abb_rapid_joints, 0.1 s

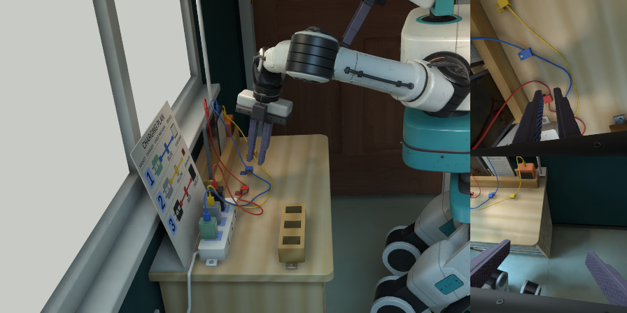R joints 118 81 -65 137 -65 95 -125, 327 -250 277, 46 24 -85, 19 -97 -17, 128. L joints 122 39 -122 110 96 -69 -26, 484 194 87, 22 5 -97, -97 3 -22, 19. Torso joints 235. Camera 34 1361 709, 36 -82 -44, -93 -35 -10
T_ROB_R: MoveAbsJ [117.6,80.8,-64.5,136.6,-64.6,95.0,-125.0], vmax, fine, tool0;
T_ROB_R: g_MoveTo 128.0;
T_ROB_L: MoveAbsJ [121.7,38.9,-122.1,109.8,96.4,-69.5,-26.2], vmax, fine, tool0;
T_ROB_L: g_MoveTo 18.7;
Set_torso [235.1];

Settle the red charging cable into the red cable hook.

T_ROB_R: MoveAbsJ [117.7,80.7,-64.5,136.5,-64.6,95.2,-125.0], vmax, fine, tool0;
T_ROB_L: MoveAbsJ [120.0,43.6,-124.3,105.9,98.1,-69.1,-24.5], vmax, fine, tool0;
